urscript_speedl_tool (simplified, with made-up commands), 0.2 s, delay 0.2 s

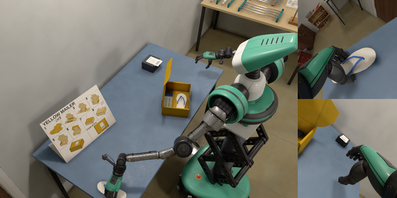R 404 1310 1539, -32 94 12, -87 -34 35, 73, tips 15 3 124, 21 91 125, 4 90 125, -13 91 122, -27 92 108. L -202 1448 614, 0 100 0, 46 0 89, 59, tips 16 -11 125, 21 -86 126, 4 -83 125, -12 -81 122, -28 -82 109. Base. Camera 1462, 0 74 67, 100 0 0

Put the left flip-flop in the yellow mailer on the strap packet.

right: speedl(in_tool([0.000, 0.000, 0.000, 0.00, 0.00, 0.00]), a=5)
right: rq_move(62)
right: set_thumb([0.000, 0.000, 0.000])
right: set_index([0.000, 0.000, 0.000])
right: set_middle([0.000, 0.000, 0.000])
right: set_ring([0.000, 0.000, 0.000])
right: set_little([0.000, 0.000, 0.000])
left: speedl(in_tool([0.001, 0.000, -0.071, 0.00, 0.00, 0.00]), a=5)
left: rq_move(149)
left: set_thumb([0.000, -0.008, -0.005])
left: set_index([0.000, 0.006, -0.005])
left: set_middle([0.003, 0.005, -0.004])
left: set_ring([0.000, 0.000, 0.000])
left: set_little([0.000, 0.005, 0.000])
set_base([0.000, 0.000, 0.00])
